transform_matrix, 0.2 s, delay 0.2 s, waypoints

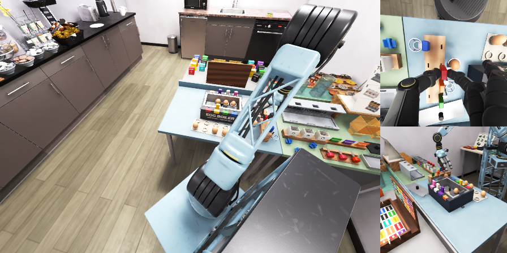R 159 -649 918, 0 16 -99, 81 58 10, 10, tips 0 -17 176, 30 98 175, 0 15 178, -30 102 174. Camera -2 153 1582, 48 -41 -77, -65 -76 0
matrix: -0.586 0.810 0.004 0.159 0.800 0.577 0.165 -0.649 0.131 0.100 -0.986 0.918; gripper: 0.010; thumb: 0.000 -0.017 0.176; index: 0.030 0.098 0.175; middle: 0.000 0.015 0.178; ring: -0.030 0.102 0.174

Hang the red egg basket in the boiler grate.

matrix: -0.586 0.810 0.005 0.159 0.800 0.577 0.163 -0.650 0.130 0.099 -0.987 0.930; gripper: 0.000; thumb: 0.000 -0.004 0.170; index: 0.030 0.095 0.176; middle: 0.000 -0.007 0.168; ring: -0.030 0.100 0.174
